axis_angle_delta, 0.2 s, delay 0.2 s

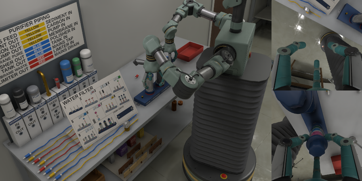R 433 -38 964, 0 0 -100, 43 -90 0, 51, tips 0 -33 146, 30 16 146, -29 17 146. L 346 434 1121, 1 0 -100, 64 -77 1, 69, tips 0 43 147, 37 -21 147, -37 -21 147. Base. Camera -178 1556 2017, 39 -69 -60, -89 -45 -6

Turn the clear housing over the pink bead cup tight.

right position: -0.1 0.0 0.1; rotation: 0.00 0.00 -1.00 57.1; gripper: 3.6; thumb: 0.0 2.2 -0.8; index: -2.7 -1.5 -1.3; middle: 2.7 -1.5 -1.3
left position: 0.0 0.0 0.0; gripper: 7.0; thumb: 0.0 0.0 0.0; index: 0.0 0.0 0.0; middle: 0.0 0.0 0.0
base: 0.0 0.0 0.0
